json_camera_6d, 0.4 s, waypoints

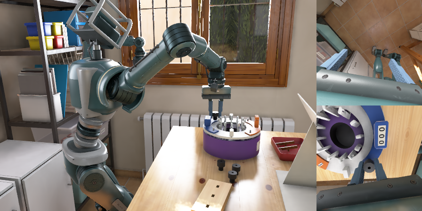R 236 39 1132, 2 96 27, -100 0 7, 25. L -103 -173 1664, 3 96 27, 48 22 -85, 110. Base. Camera 465, -3 -96 -27
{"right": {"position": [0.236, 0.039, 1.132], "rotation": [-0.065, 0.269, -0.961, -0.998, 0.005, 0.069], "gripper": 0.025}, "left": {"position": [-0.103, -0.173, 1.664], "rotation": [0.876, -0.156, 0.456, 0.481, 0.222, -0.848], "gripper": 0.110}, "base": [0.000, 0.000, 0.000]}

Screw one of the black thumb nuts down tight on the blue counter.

{"right": {"position": [0.237, 0.039, 1.132], "rotation": [-0.078, 0.268, -0.960, -0.997, -0.002, 0.081], "gripper": 0.038}, "left": {"position": [-0.103, -0.173, 1.664], "rotation": [0.876, -0.156, 0.456, 0.481, 0.222, -0.848], "gripper": 0.110}, "base": [0.000, 0.000, 0.000]}
